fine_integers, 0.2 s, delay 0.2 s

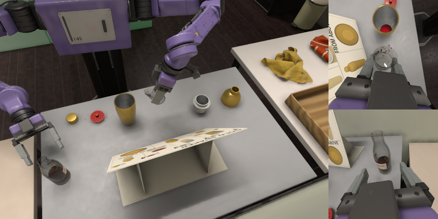R 603 -182 91, 83 37 -43, 41 -91 1, 90. L 494 212 167, 1 -33 -94, -95 31 -12, 48. Base. Camera 934 114 738, -54 16 -83, 22 97 4
60290,-18203,9065,-24280,-5241,-15442,9023,49393,21227,16709,16981,-23791,4132,4751,0,0,0

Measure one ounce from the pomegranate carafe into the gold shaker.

60233,-18247,9010,-24286,-5248,-15454,9023,52570,32062,15351,19533,-19976,6904,3777,6,0,-3
